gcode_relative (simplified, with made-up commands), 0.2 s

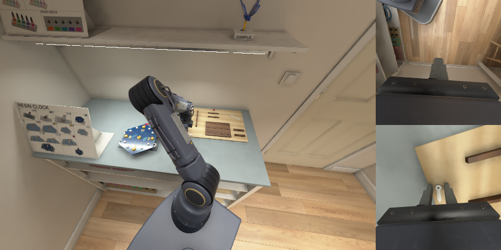R 337 -475 21, 0 0 -100, 34 -94 0, 26. L 171 380 252, 1 0 -100, -48 88 0, 0. Base. Head -54 49. Camera 18 -64 686, 39 -53 -75, -81 -59 0

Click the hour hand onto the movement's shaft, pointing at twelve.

T1 G91 G1 X-0.8 Y0.0 Z-0.7 A-0.1 B-0.6 C0.0 S0.0
